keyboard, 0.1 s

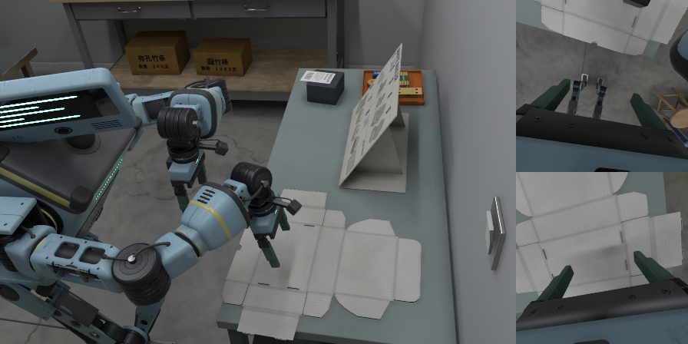R -43 933 876, 23 97 -4, -25 1 -97, 110. L -235 808 935, 0 100 0, -21 0 -98, 110. Base. Camera 1832, -6 62 78, 99 10 0

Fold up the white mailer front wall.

R> f7 L> f4 w3 e3 l1
